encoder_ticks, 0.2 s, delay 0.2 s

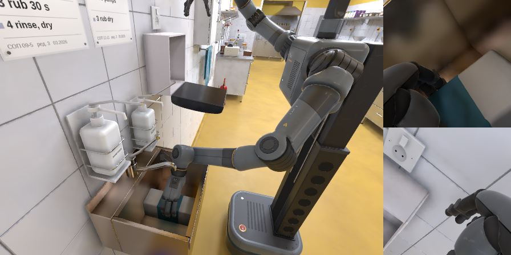R joints 101 68 -49 74 -99 99 -153, 587 -199 789, 0 0 -100, 100 0 0, 96, tips 17 -13 122, 29 106 123, 6 107 125, -18 107 121. L joints 25 42 -54 71 22 -81 129, 538 394 89, 2 -5 -100, -2 -100 5, 83, tips 17 7 124, 28 -93 124, 6 -93 125, -17 -91 121. Torso joints 751. Camera 363 822 741, 19 -84 -52, -97 -24 4
3192,2820,1494,2886,922,3174,310,96,17,-13,122,29,106,123,6,107,125,-18,107,121,2334,2520,1437,2855,2293,1128,3520,83,17,7,124,28,-93,124,6,-93,125,-17,-91,121,751

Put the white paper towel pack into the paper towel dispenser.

3193,2819,1494,2885,922,3174,310,96,17,-13,122,29,106,124,6,107,125,-18,107,121,2333,2520,1437,2857,2292,1125,3522,60,18,-22,126,27,-75,125,6,-83,125,-17,-86,121,751
